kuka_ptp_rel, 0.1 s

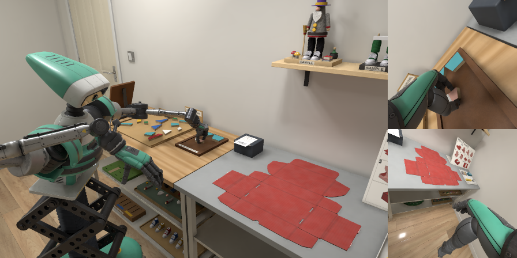R joints 47 116 -11 138 99 -62 44, 404 -290 226, 0 0 -100, 100 0 0, 96, tips 15 -12 123, 21 106 124, 4 106 125, -13 107 122, -28 104 102. L joints 68 59 -56 93 35 -95 69, 571 429 26, -17 14 -97, -66 -75 1, 12, tips 15 -28 124, 15 -65 125, 7 -45 62, -10 -43 56, -22 -42 51. Torso joints 174. Base. Camera 624 -1036 725, -6 92 -39, 100 5 -3

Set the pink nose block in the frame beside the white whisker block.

L: GRIP(0.0)
L: SET_thumb({thumb_x 0.0, thumb_y 2.3, thumb_z 0.6})
L: SET_index({index_x -0.7, index_y -2.9, index_z 1.3})
